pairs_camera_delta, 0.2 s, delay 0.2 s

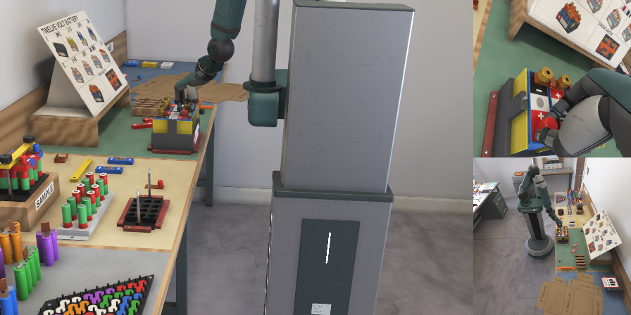R -151 -134 1634, -3 93 37, -81 -24 54, 2, tips 16 36 122, 15 62 125, 7 45 63. Base. Camera 1431, 4 -93 -37

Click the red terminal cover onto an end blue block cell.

position x=-2 y=+6 z=+3 rotation rx=-0.2 ry=+0.1 rz=-0.3 grip=-2 thumb thumb_x=+7 thumb_y=+45 thumb_z=-30 index index_x=+12 index_y=-51 index_z=-36 middle middle_x=+0 middle_y=+0 middle_z=+0 | base forward=+0 left=+0 turn_left=+0.0
